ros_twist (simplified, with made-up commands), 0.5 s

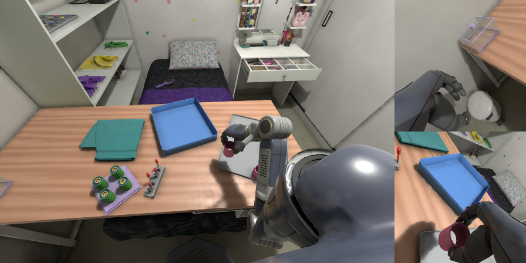R 380 -328 138, 0 0 -100, 98 18 0, 43, tips 15 17 125, 23 75 125, 6 74 125, -10 40 59, -21 41 54. L 342 494 167, 0 0 -100, -61 -80 0, 29, tips 14 -25 124, 24 -69 125, 6 -69 125, -10 -40 66, -21 -39 60. Base. Head -26 49. Camera 102 -35 665, 59 -29 -75, -44 -90 0

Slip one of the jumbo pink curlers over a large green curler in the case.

right_twist: {linear: {x: 0.053, y: 0.221, z: 0.016}, angular: {x: 0.00, y: 0.01, z: 0.32}}
right_gripper: {position: 0.028}
right_thumb: {thumb_x: 0.000, thumb_y: 0.000, thumb_z: 0.000}
right_index: {index_x: 0.000, index_y: 0.000, index_z: 0.000}
right_middle: {middle_x: 0.000, middle_y: 0.000, middle_z: 0.000}
right_ring: {ring_x: 0.000, ring_y: 0.002, ring_z: -0.004}
right_little: {little_x: -0.001, little_y: 0.001, little_z: -0.004}
left_twist: {linear: {x: 0.000, y: 0.000, z: 0.000}, angular: {x: 0.00, y: 0.00, z: 0.00}}
left_gripper: {position: 0.029}
left_thumb: {thumb_x: 0.000, thumb_y: 0.000, thumb_z: 0.000}
left_index: {index_x: 0.000, index_y: 0.000, index_z: 0.000}
left_middle: {middle_x: 0.000, middle_y: 0.000, middle_z: 0.000}
left_ring: {ring_x: 0.000, ring_y: 0.000, ring_z: 0.000}
left_little: {little_x: 0.000, little_y: 0.000, little_z: 0.000}
cmd_vel: {linear: {x: 0.000, y: 0.000}, angular: {z: 0.000}}
head: {pan: 0.00, tilt: 0.00}
